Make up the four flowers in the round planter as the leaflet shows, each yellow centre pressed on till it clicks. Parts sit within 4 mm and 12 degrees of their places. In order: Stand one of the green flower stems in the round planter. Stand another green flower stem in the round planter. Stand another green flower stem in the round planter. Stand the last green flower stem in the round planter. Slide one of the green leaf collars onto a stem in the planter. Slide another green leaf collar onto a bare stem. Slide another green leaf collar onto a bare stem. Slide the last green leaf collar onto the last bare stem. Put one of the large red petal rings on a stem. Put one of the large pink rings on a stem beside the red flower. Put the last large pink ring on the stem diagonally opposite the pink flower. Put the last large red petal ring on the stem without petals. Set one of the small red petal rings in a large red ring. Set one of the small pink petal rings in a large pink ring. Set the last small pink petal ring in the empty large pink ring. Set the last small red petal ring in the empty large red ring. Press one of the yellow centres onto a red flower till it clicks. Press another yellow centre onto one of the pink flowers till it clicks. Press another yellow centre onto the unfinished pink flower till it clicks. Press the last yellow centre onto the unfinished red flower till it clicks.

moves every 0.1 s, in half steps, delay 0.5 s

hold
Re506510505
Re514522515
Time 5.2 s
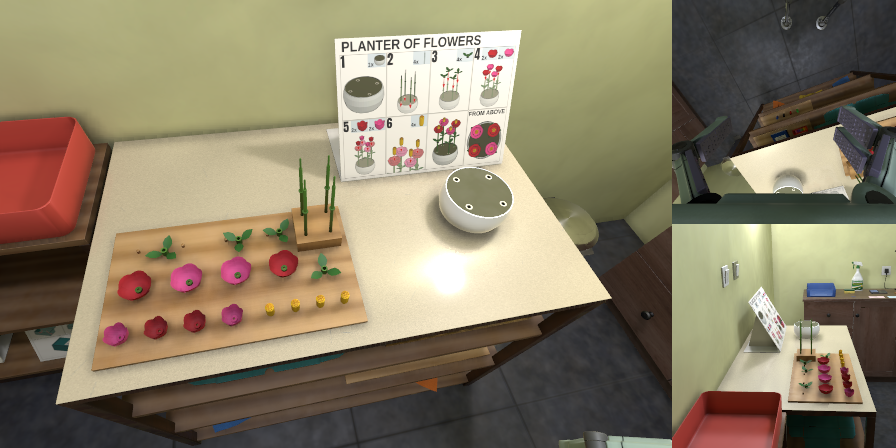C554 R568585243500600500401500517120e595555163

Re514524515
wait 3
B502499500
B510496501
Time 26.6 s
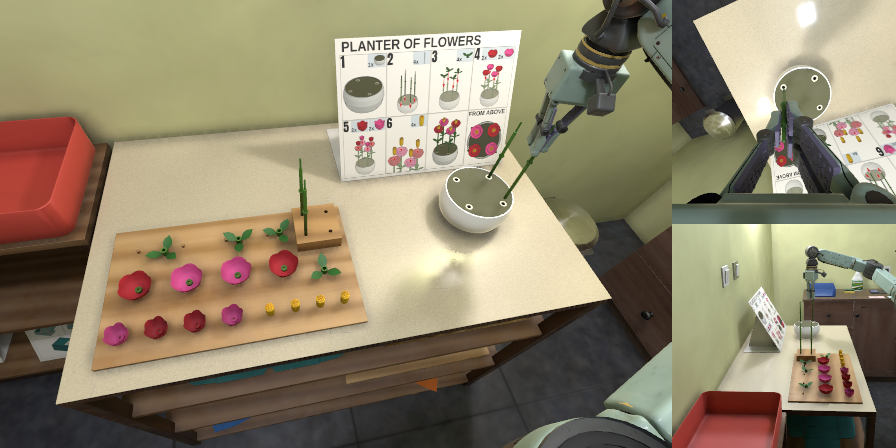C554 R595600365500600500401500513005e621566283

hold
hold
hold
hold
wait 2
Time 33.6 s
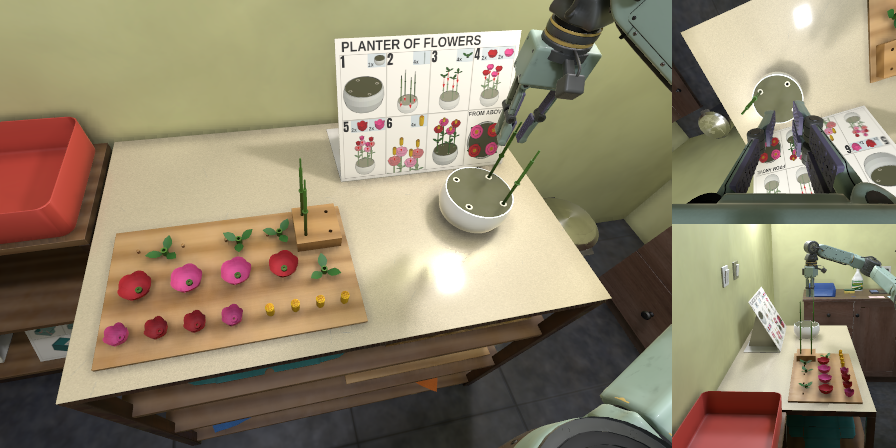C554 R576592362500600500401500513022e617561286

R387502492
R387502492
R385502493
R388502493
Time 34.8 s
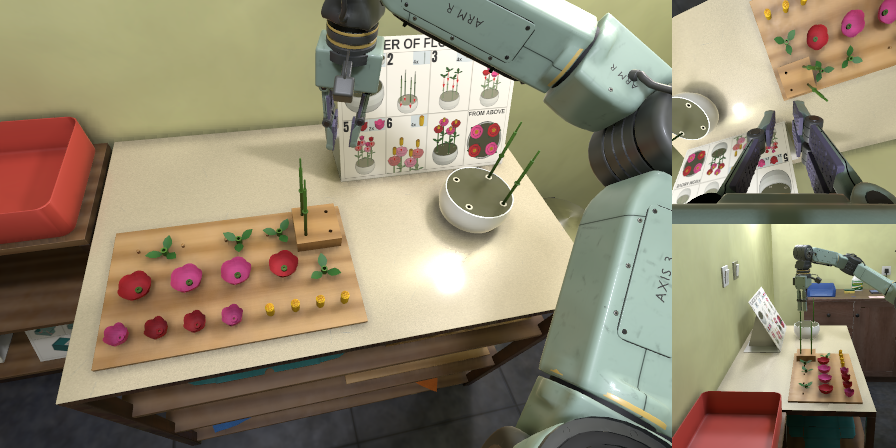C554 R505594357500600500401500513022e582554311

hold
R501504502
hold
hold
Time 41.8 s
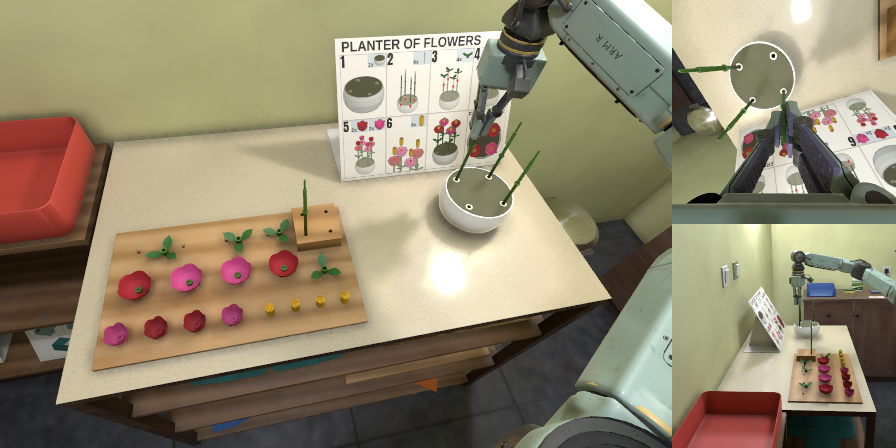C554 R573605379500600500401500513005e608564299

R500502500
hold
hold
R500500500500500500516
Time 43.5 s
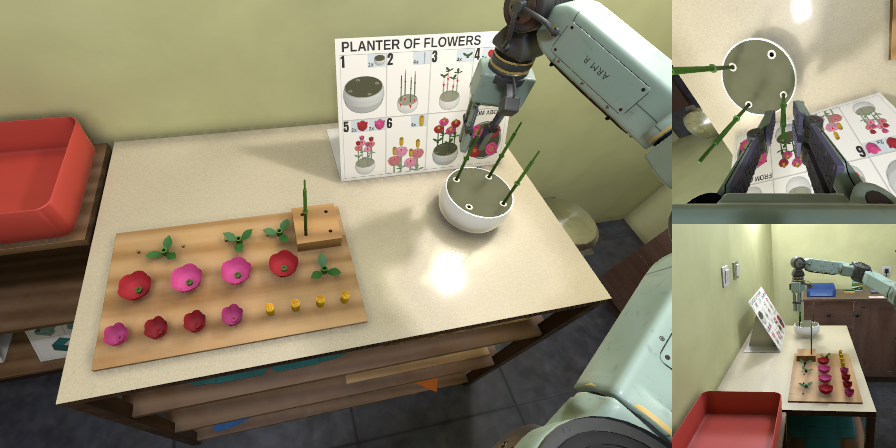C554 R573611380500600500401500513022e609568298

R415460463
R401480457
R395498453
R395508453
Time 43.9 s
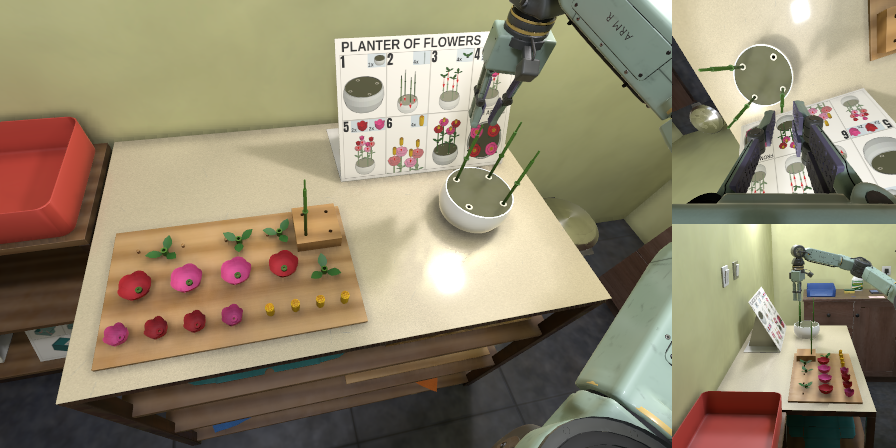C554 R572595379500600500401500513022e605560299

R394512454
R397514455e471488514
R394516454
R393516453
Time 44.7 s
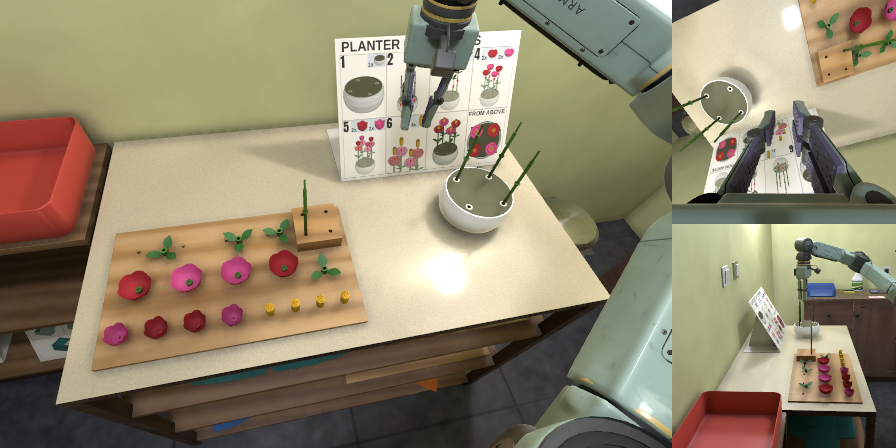C554 R534588362500600501401500513022e596552302

R417526469
R438528481
R465530496
R485526504
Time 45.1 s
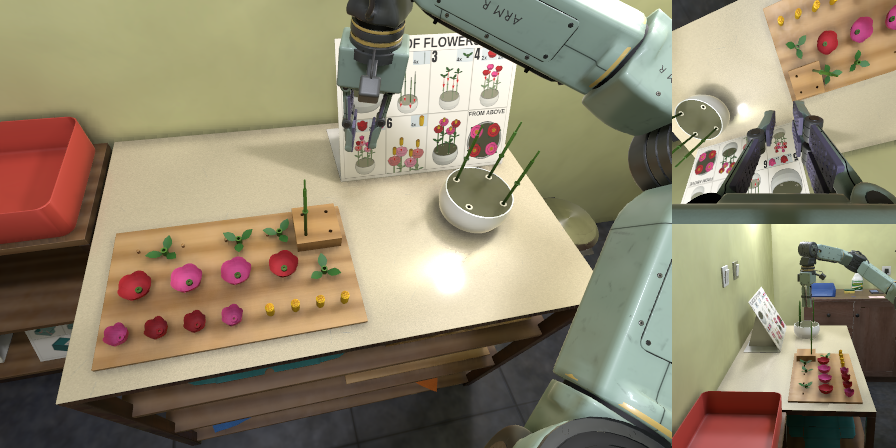C554 R512591352501600500401500513022e587552307

R498518507
hold
R501502502
hold
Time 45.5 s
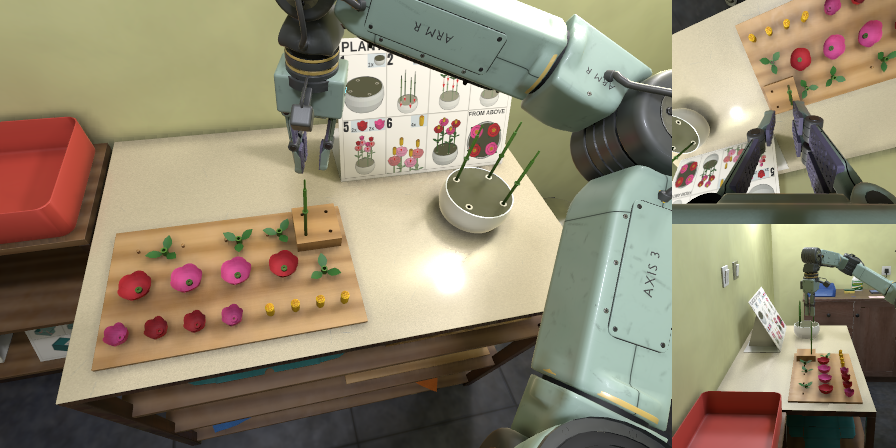C554 R495597346501600500401500513022e577554313

hold
hold
R500510500
R500522500
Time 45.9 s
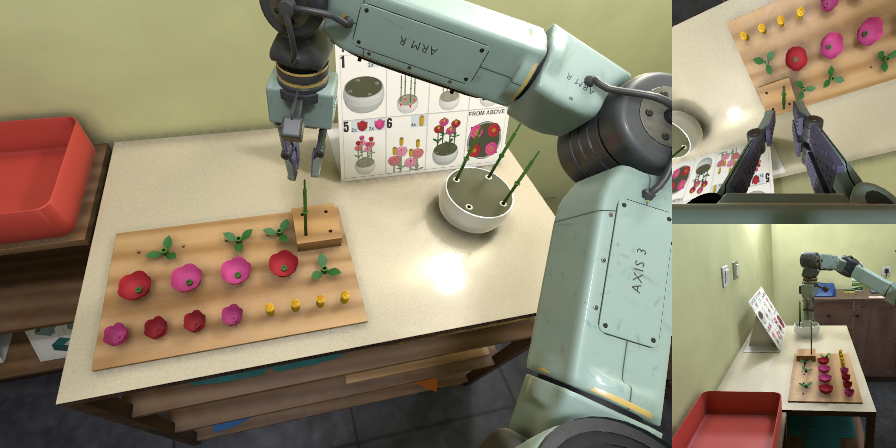C554 R493601346500600500401500513022e576555315

R500542500
R500556500
R502562499
R500556500
R500542500
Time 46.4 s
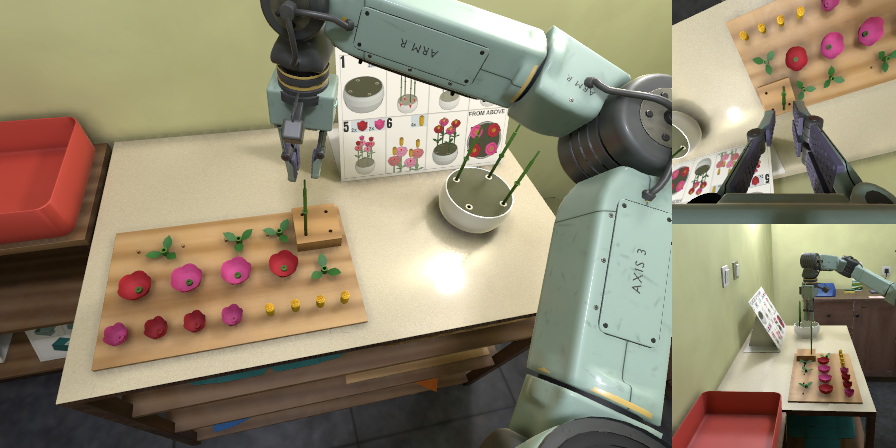C554 R493602346500600500401500513022e576556315

R500526500
R500512500
hold
R500500500
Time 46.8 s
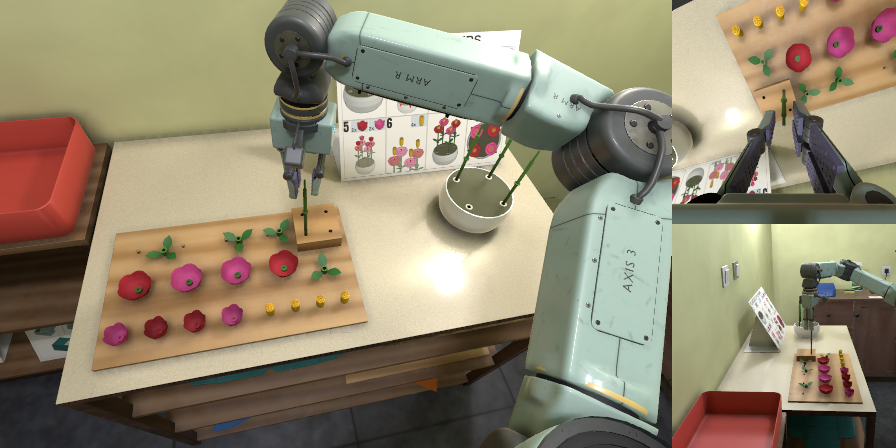C554 R493613346500600500401500513022e578560316

hold
R500500500500500500478
hold
hold
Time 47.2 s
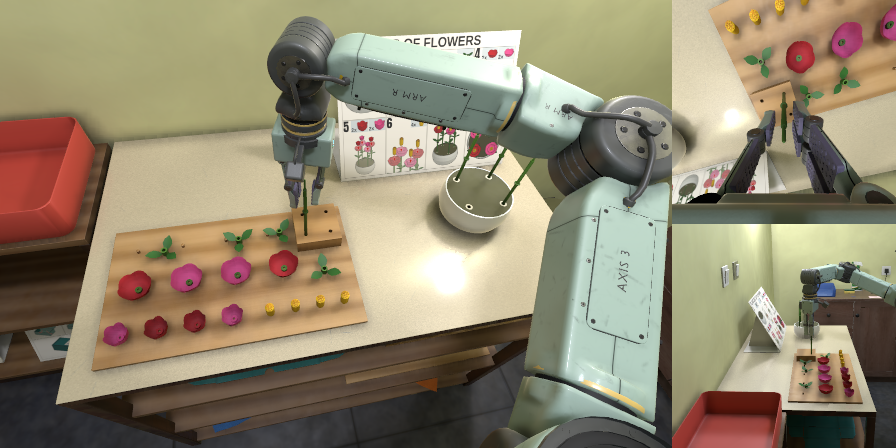C554 R493618346500600500401500513022e578563317

hold
hold
hold
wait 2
R500498500
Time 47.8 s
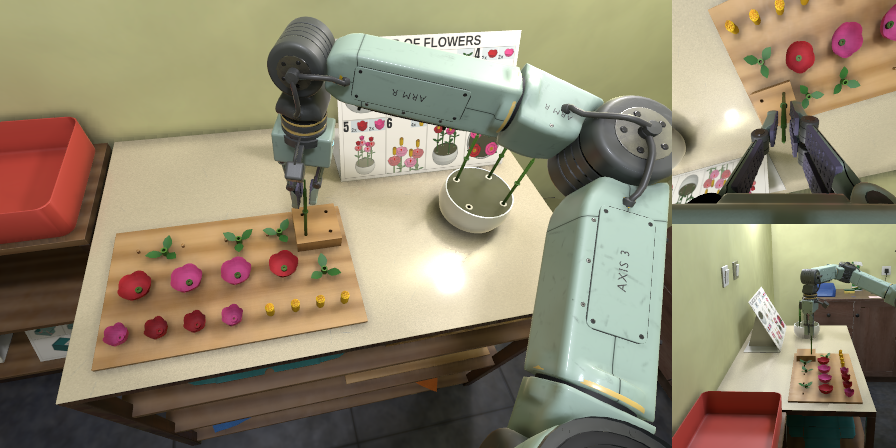C554 R493618346500600500401500513011e578563317

R500486500
R500472500
R500456500
R503448500
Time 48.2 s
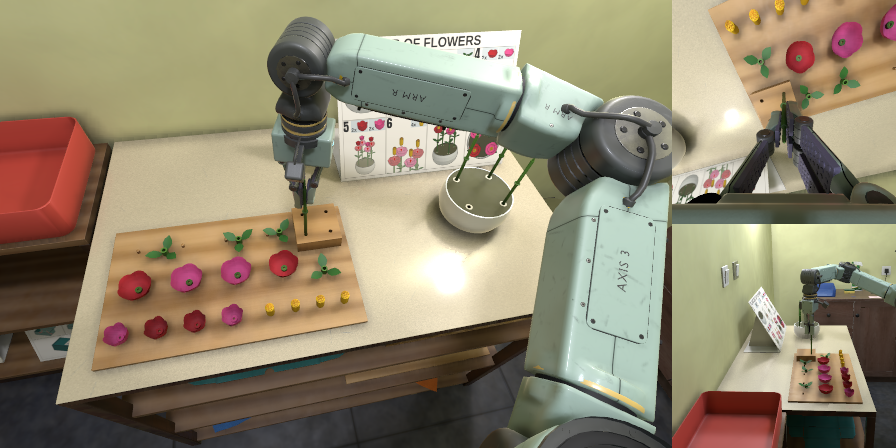C554 R493618346500600500401500513005e578563317

R511456502
R525472504499498498500
R553480511500494500500
R579482516500492500500
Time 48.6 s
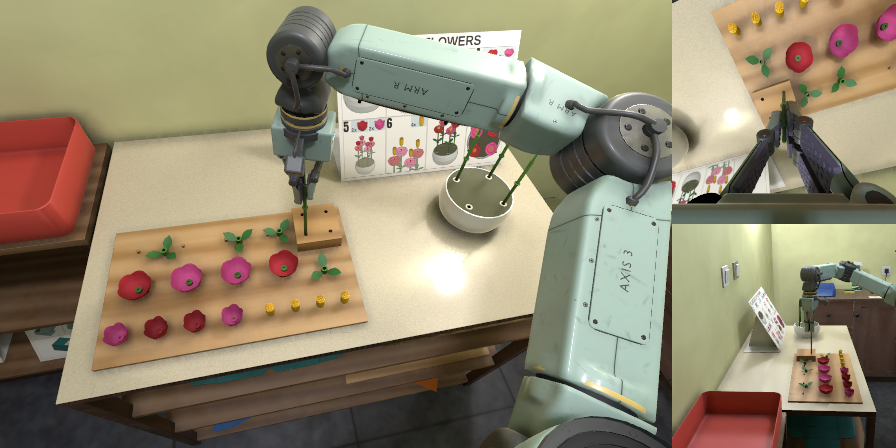C554 R493614346500600500401500513005e578562317

R600484518500492500500
R610486521499490498500
R616488521499490498500e571504455
R614490520499490498500
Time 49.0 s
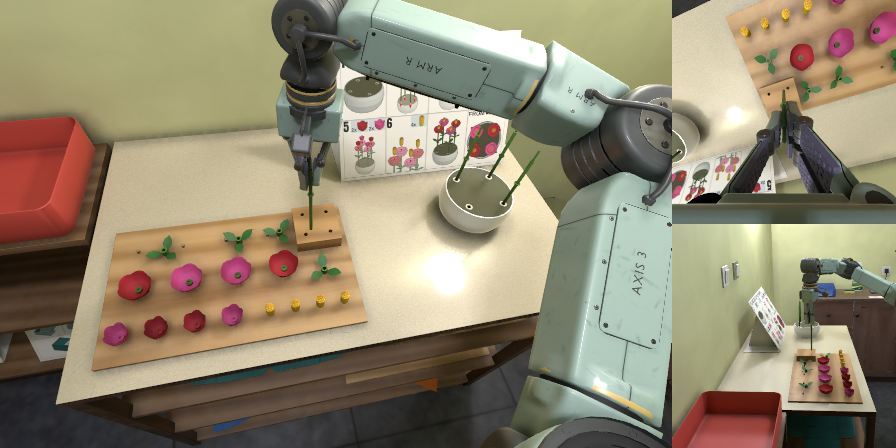C554 R497606347500600500401500512005e579559315

R616490521500490500500
R614490523500492500500
R614490523500492497500
R614490520500490497500
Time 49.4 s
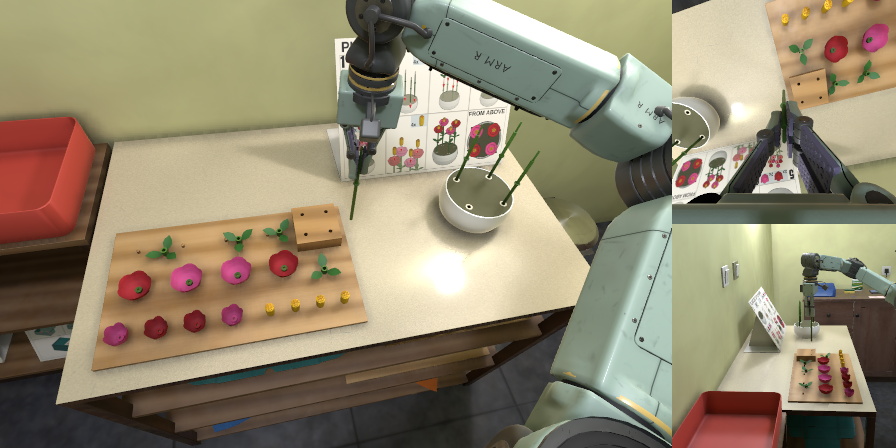C554 R518603351500600500400500505005e593560308

R610492521500490500500
R607494520500492500500
R596498518500492497500
R580502513500492497500
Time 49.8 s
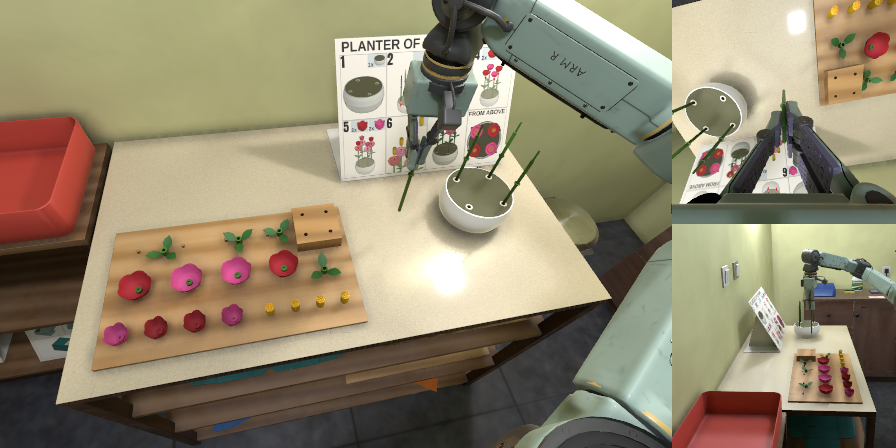C554 R542601356499600500400499499005e606562299

R553504511499492498500e511496482
R532506506e506490485
R512504503502498499500e503490490
hold
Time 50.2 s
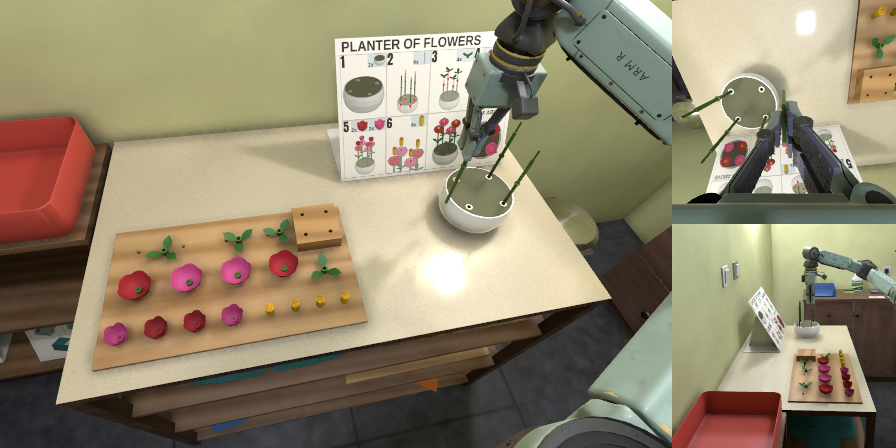C554 R565599360499600500400499492005e615566291

R500500500
hold
hold
hold
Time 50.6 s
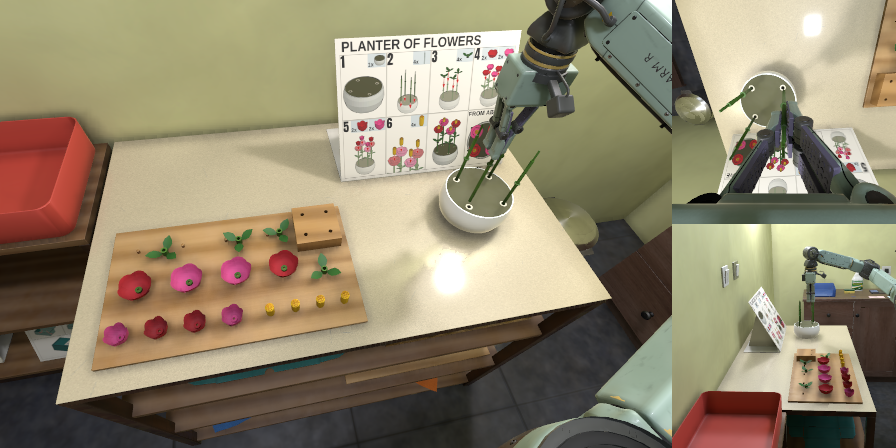C554 R576600362500600499401500487005e618565288

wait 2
R500504493
R499508488
R500512493
R500514497
R500514500
R500512500
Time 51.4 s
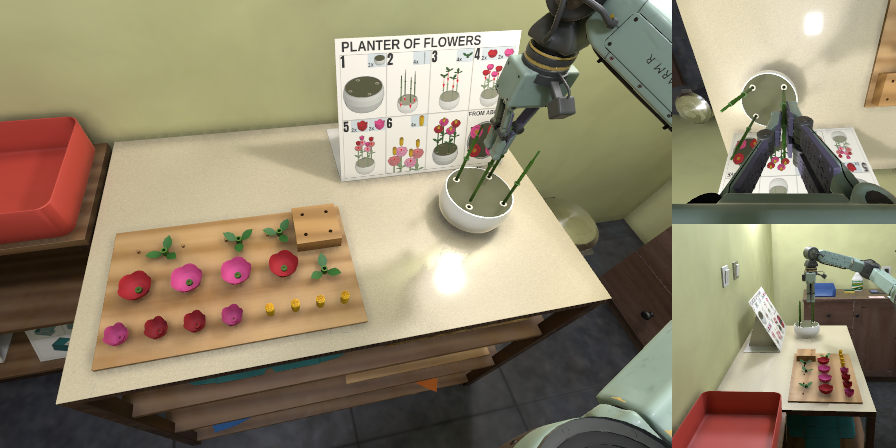C554 R576600362500600500401500487005e618565287

R500508500
hold
hold
hold
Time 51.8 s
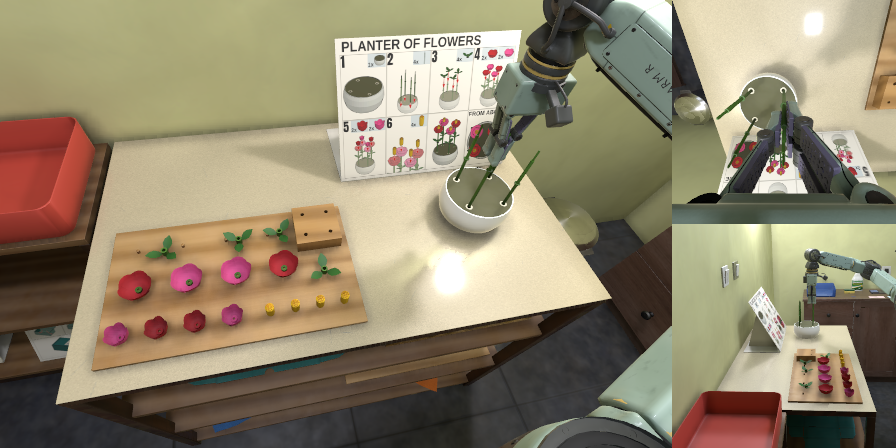C554 R576603361500600500401500487005e619566286

R500514500
R500530500
R500538500
R500536500
R500528500
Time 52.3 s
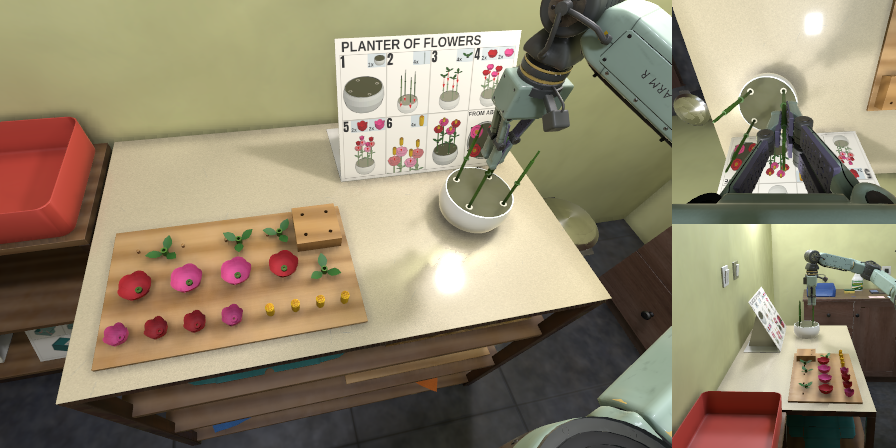C554 R576604361500600500401500487005e620567286

R500518500
R500508500
hold
hold
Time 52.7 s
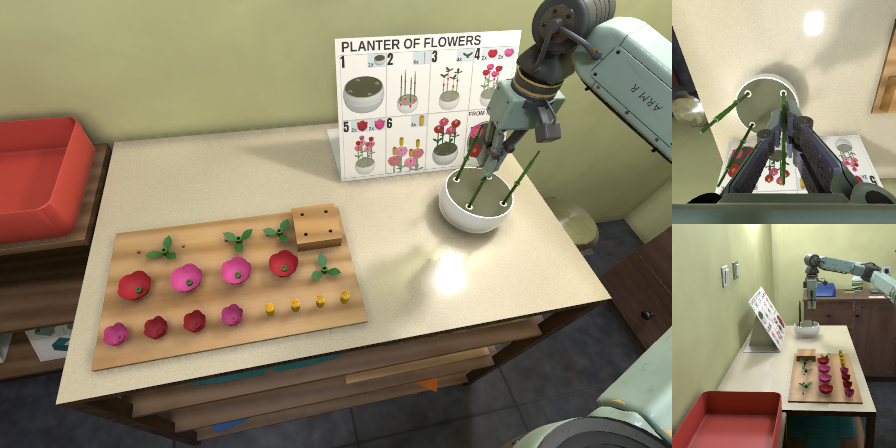C554 R576610361500600500401500487005e621570285

R500500500500500500540
R500500500500500500540
R500500500500500500540
R500500500500500500540
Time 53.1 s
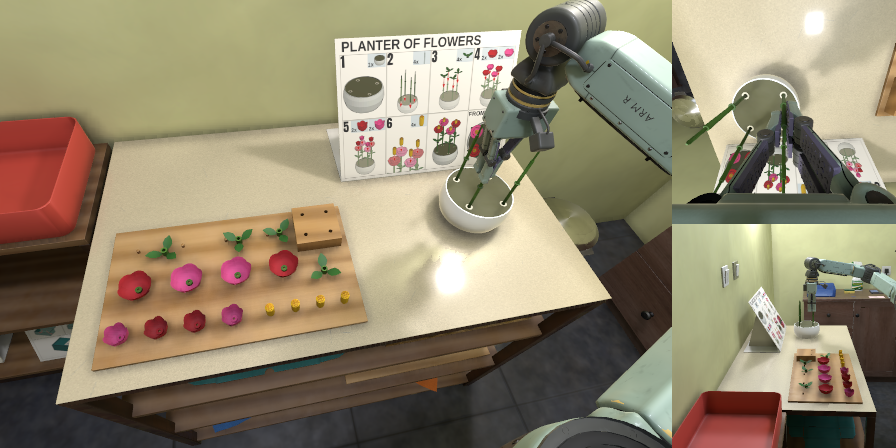C554 R576613361500600500401500487005e622572285

R500500500500500500540
R500500500500500500534
hold
hold
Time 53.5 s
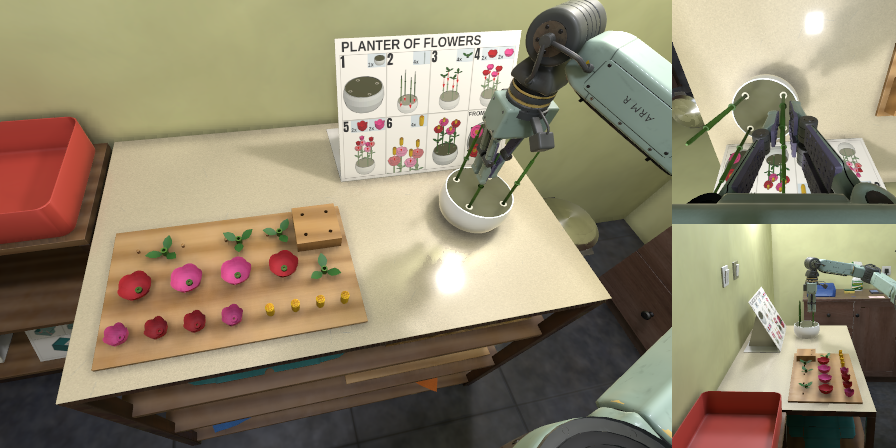C554 R576613361500600500401500487017e622572285

hold
hold
R500494500
R500480500
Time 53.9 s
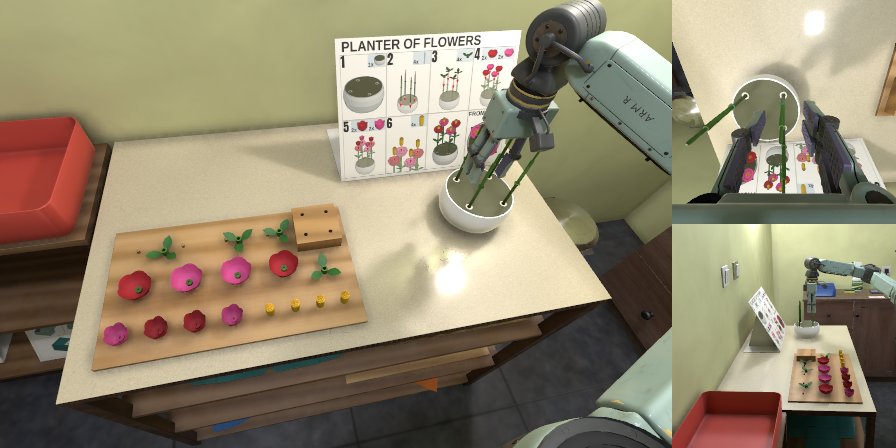C554 R576613361500600500401500487052e622572285

R500458500
R500434500
R493424498
R481432492500504500500
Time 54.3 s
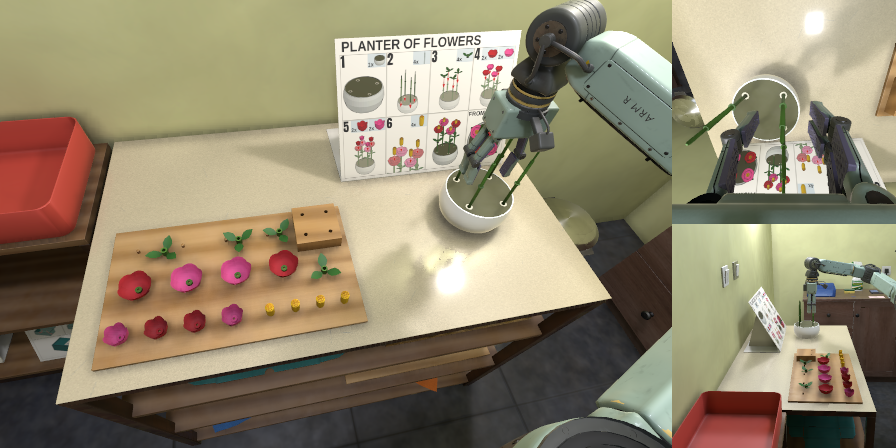C554 R576613361500600500401500487064e622572285

R461454481500508500500
R436484468500510500500
R417514459500512500500
R408536456498514501500
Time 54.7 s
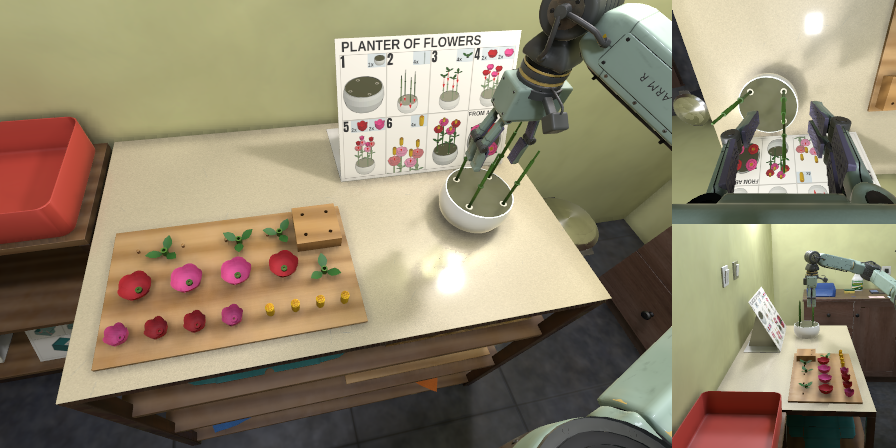C554 R576603361500600500401500487064e620568285

R407550455498512501500
R409556455498512501500
R408560454500512500500
R408562456498514501500e479502528
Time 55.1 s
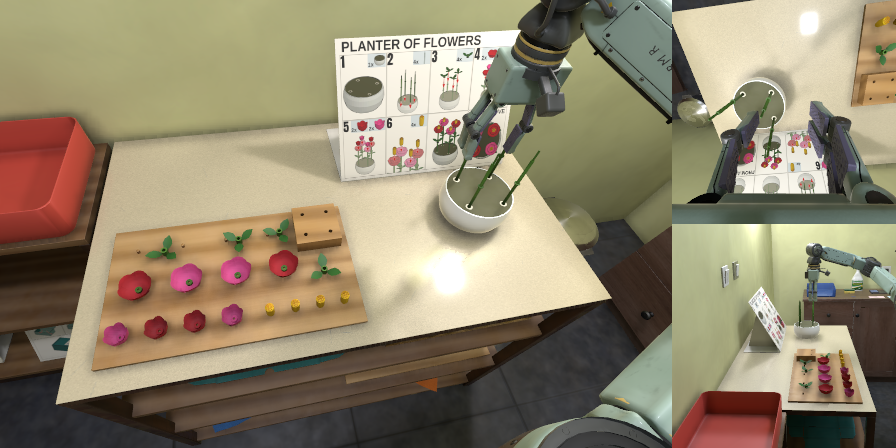C554 R566595356500600501400500493064e617562286

R408562456498514501500e472498533
R411560457498512501500
R411560457501512502500
R408562456501512502500
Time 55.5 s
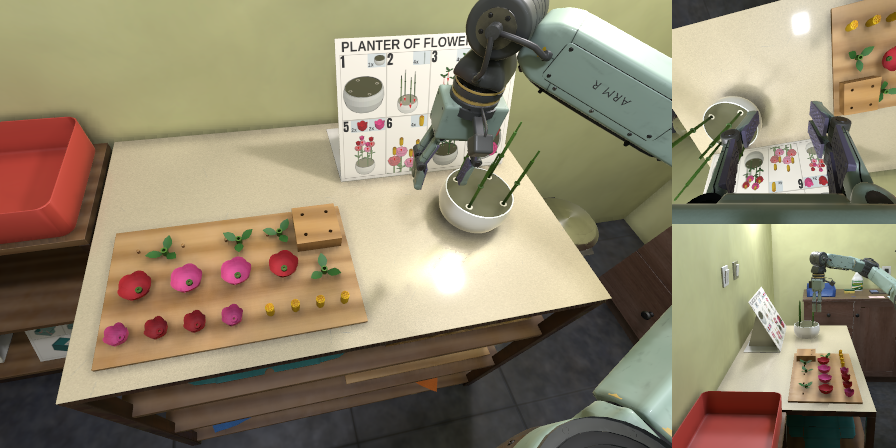C554 R547606346500600500400500502064e615562289

R413562460500512503500
R418564464500512503500
R429564471500514503500
R446558481500514500500
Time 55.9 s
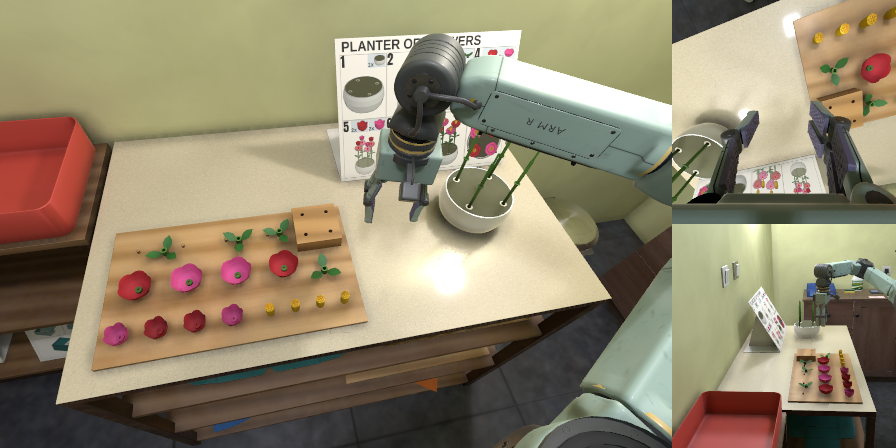C554 R528618337501600500401501511064e609562296

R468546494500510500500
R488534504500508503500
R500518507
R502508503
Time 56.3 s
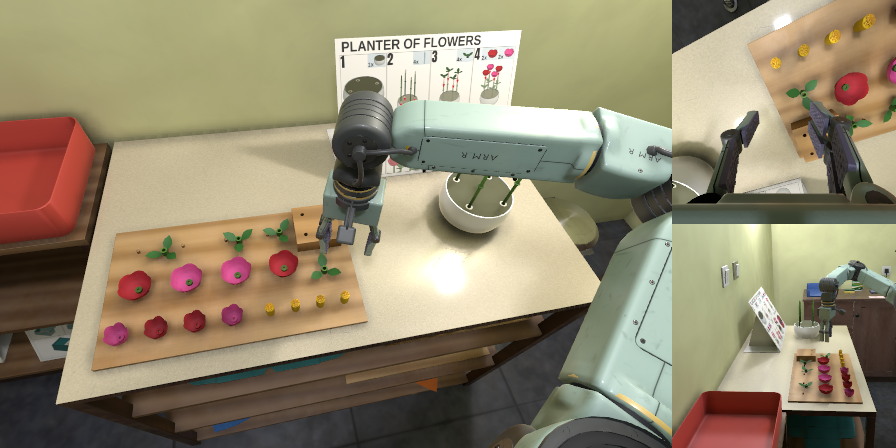C554 R510632328500600500402500521064e599564306

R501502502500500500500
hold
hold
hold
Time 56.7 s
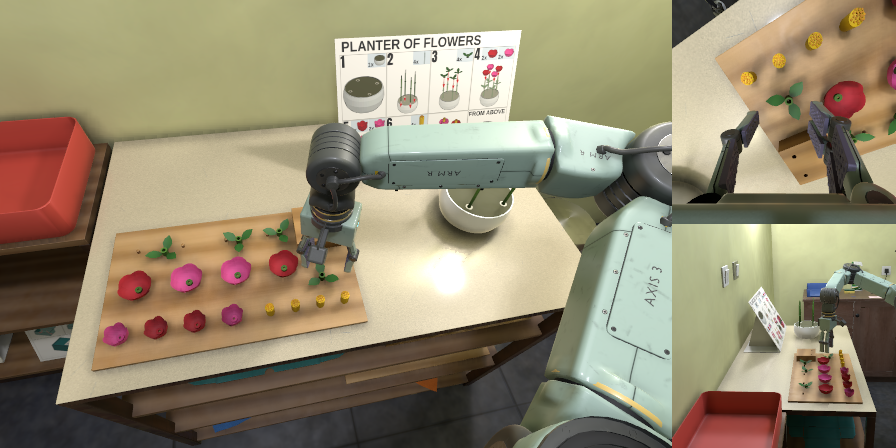C554 R504641327500600500404500528064e592567312

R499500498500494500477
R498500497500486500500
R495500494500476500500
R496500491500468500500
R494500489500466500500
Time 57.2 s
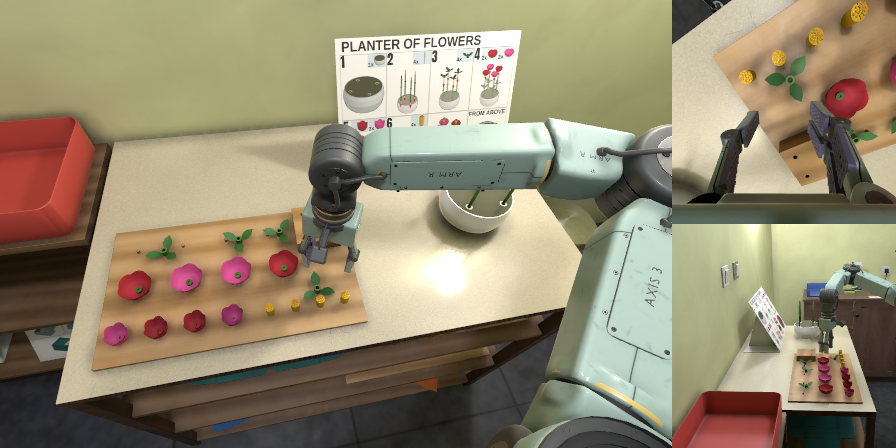C554 R504641328500600500404500528064e593568312

R492500486500464500500
R488500484500464500500
R488500481500464500500
R486500478500464500500
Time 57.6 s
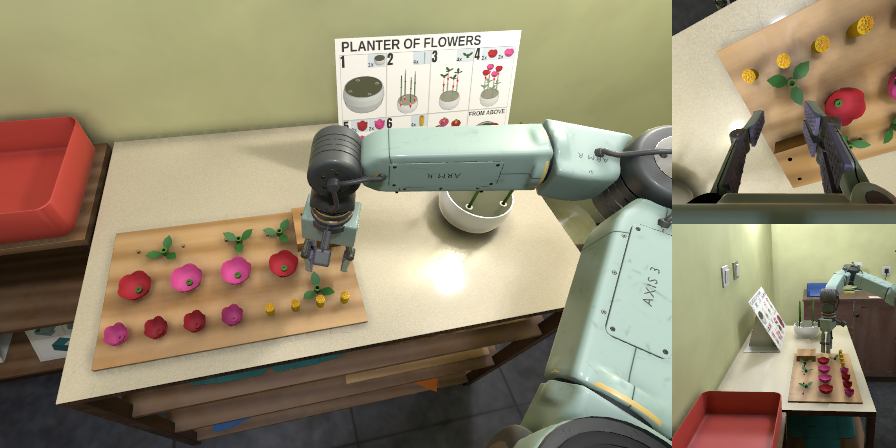C554 R504641327500600500401500516046e592568312

R486500478500464500500
R488500481500464500500
R490500483500464500500
R491500484500464500500
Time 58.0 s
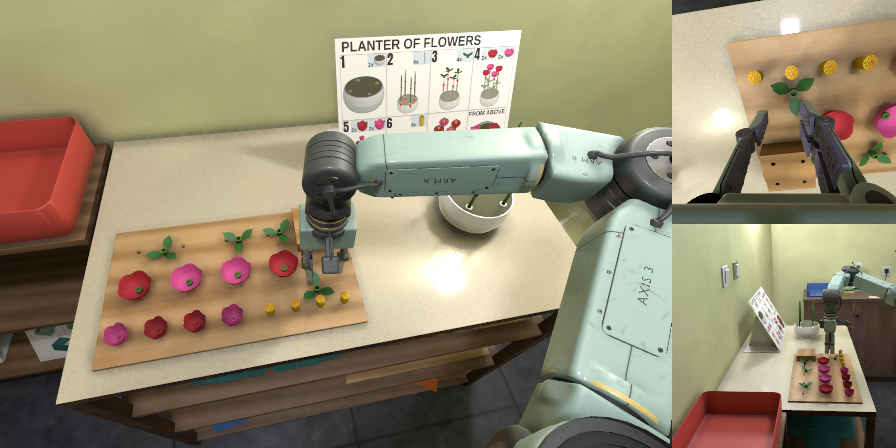C554 R502641324500600500401500490041e591570313

R493500488500464500500
R494500492500464500500
R495500494500466500500
R496500495500474500500
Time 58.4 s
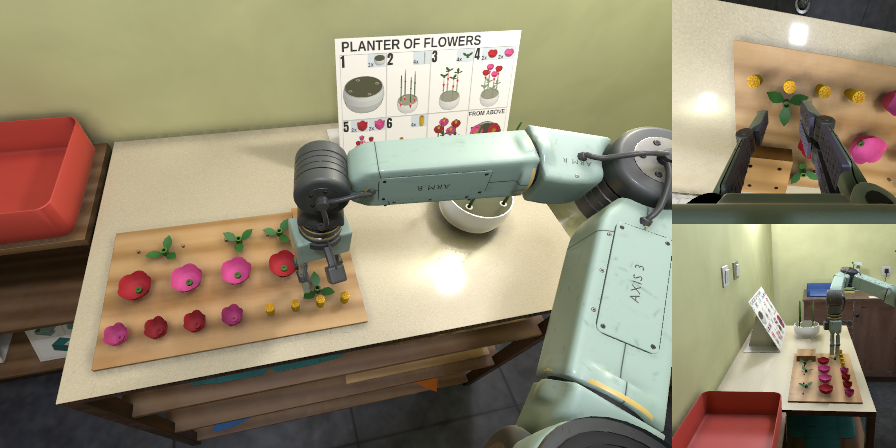C554 R499641319500600500407500464041e589571315

R499500496500480500500
hold
R499500498
hold
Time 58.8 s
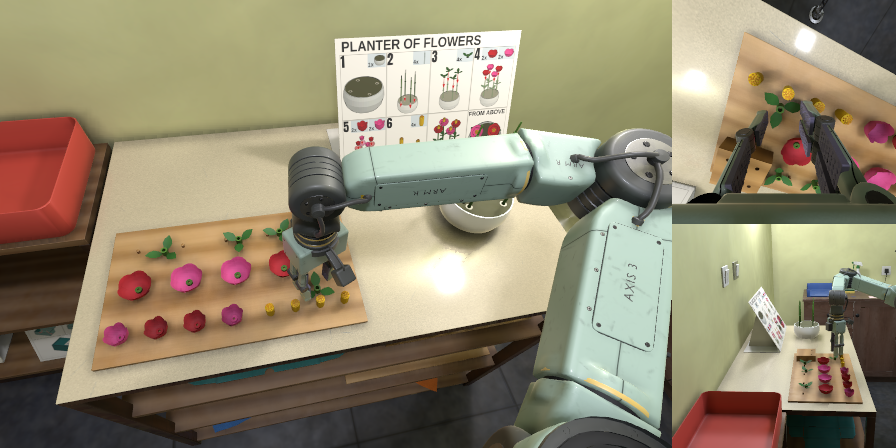C554 R498641317500600500419500441041e588572316

hold
hold
hold
hold
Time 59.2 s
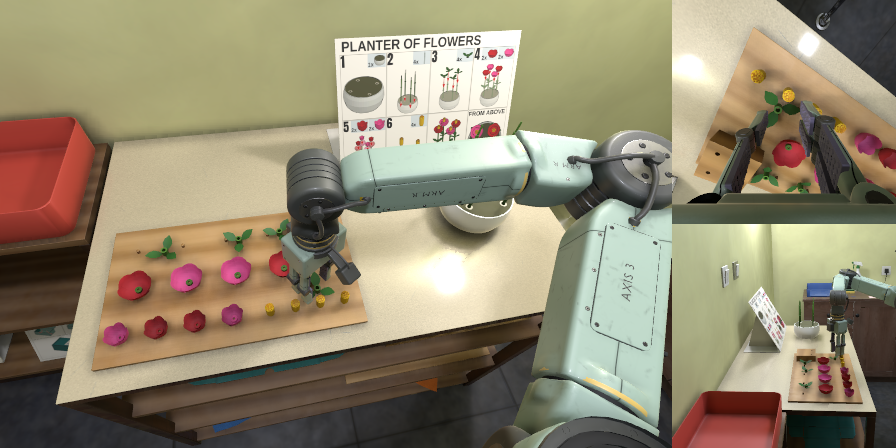C554 R498641316500600500427500432041e588573316

R500506500
R500510500
R500516500
R500518500
R500518500
R500518500
R500516500
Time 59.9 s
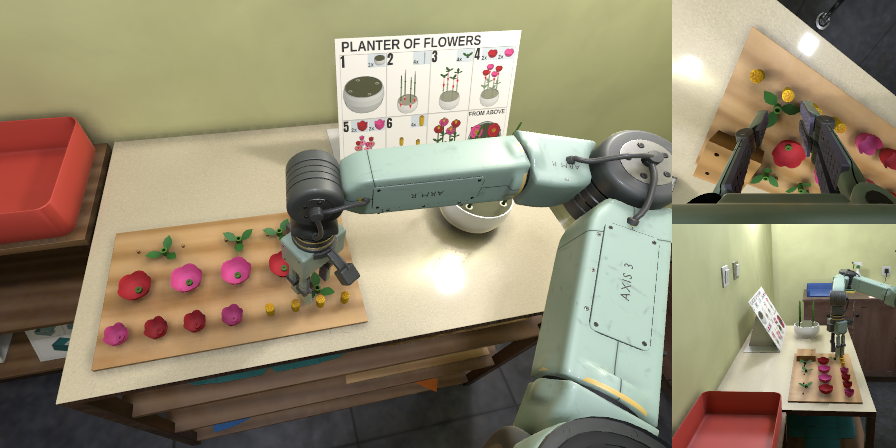C554 R497642316500600500427500432041e588574316

R500514500
hold
hold
hold
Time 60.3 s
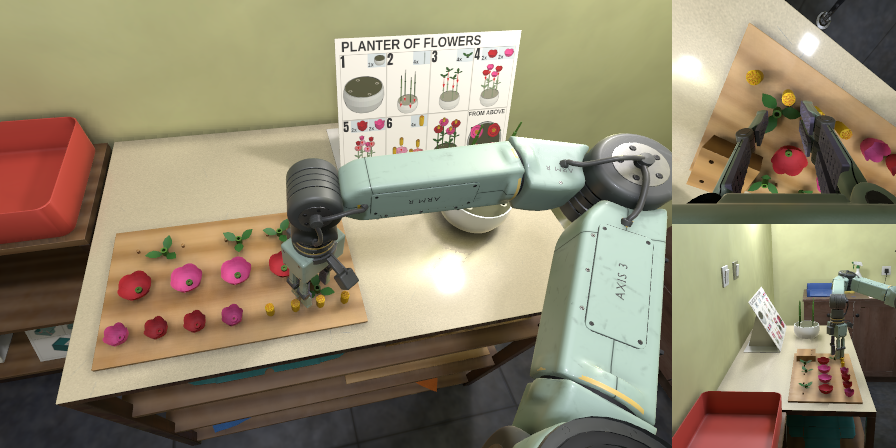C554 R497646316500600500427500432041e587575317

R500500500500500500489
hold
hold
hold
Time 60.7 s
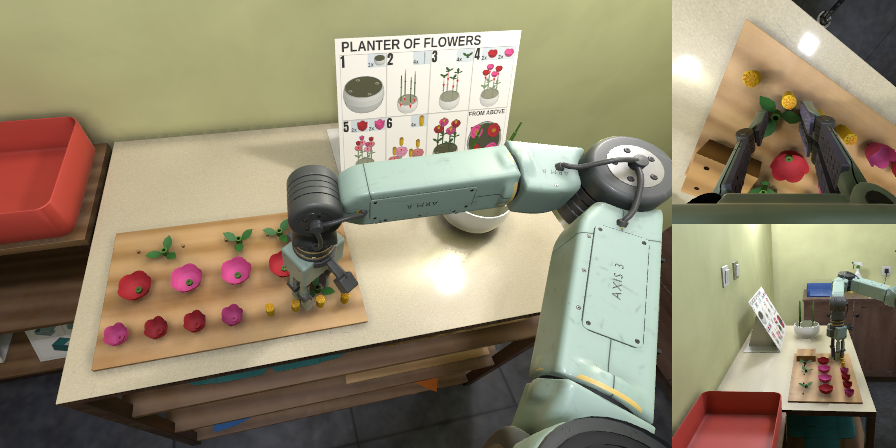C554 R497648316500600500427500432041e587577317

hold
hold
R500494500
R500484500
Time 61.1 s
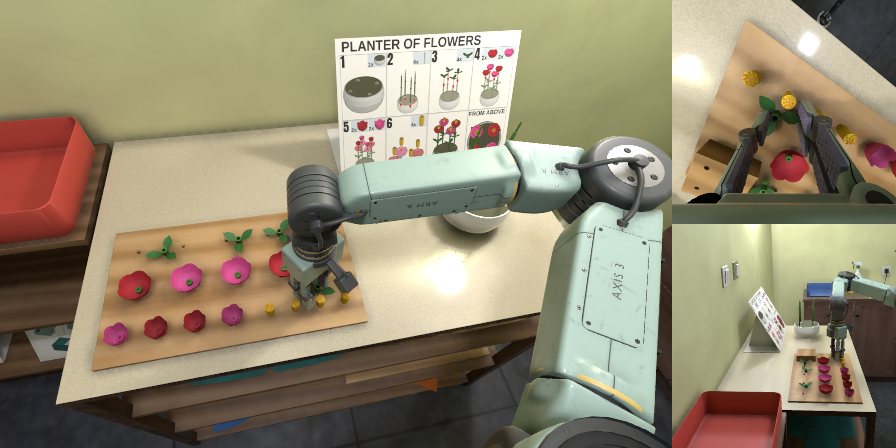C554 R497648316500600500427500432034e587576317

R500472500
R500462500
R506456505500504500500
R518456511500510500500
R534454522500520500500
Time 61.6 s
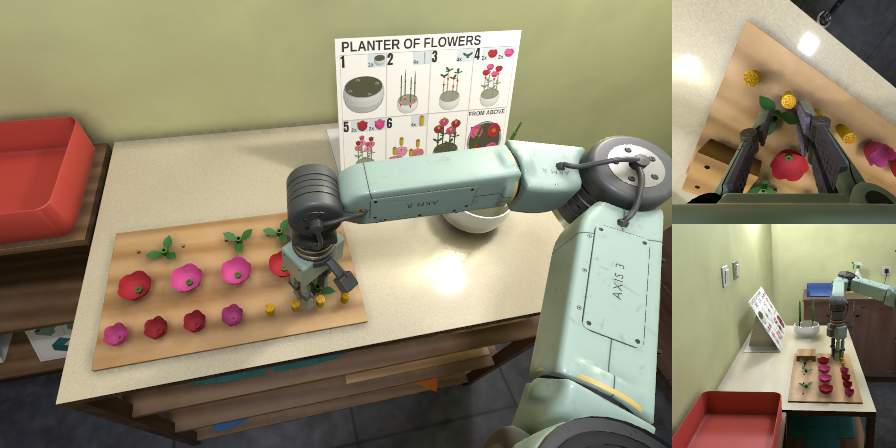C554 R497647316500600500427500432034e587576317

R547444533500528500500
R557434540499534498500
R563430545499538498500
R566432546500538500500
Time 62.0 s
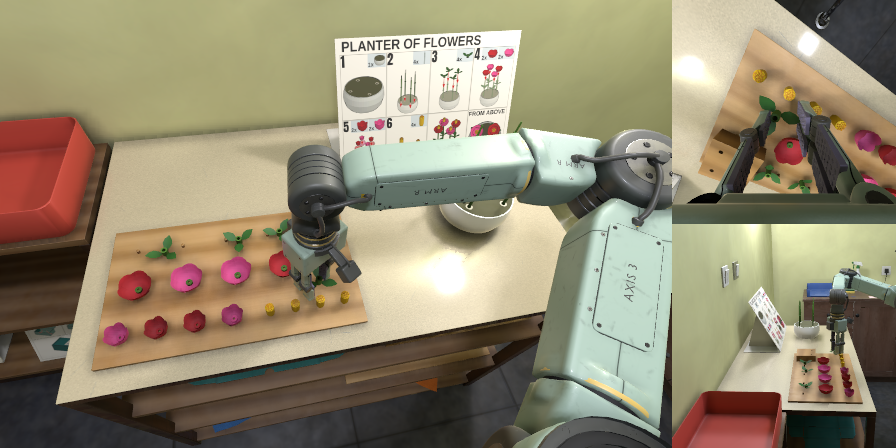C554 R498639317500600500425500433034e588573316

R565434544500536500500
R567434547499536498500
R567434547499538498500
R567434547502538499500e520466460
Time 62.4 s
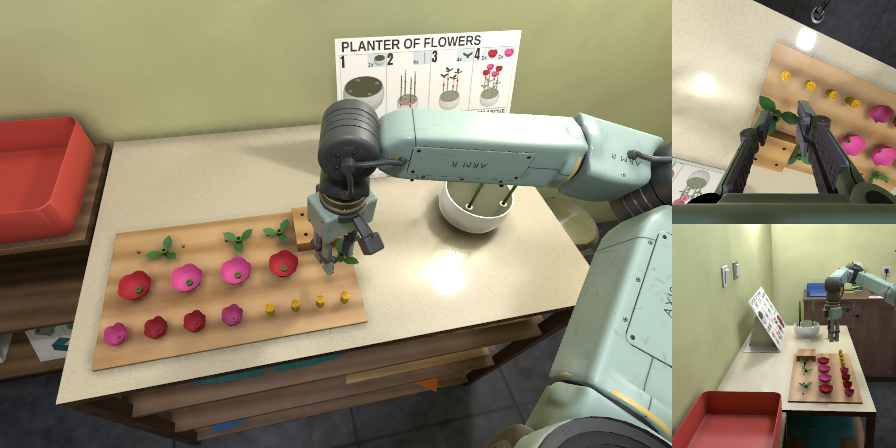C554 R509627324500600500413500450034e596568309

R569438546502536499500e515466464
R573442551500536497500
R574448552499536498500
R577454553500536500500
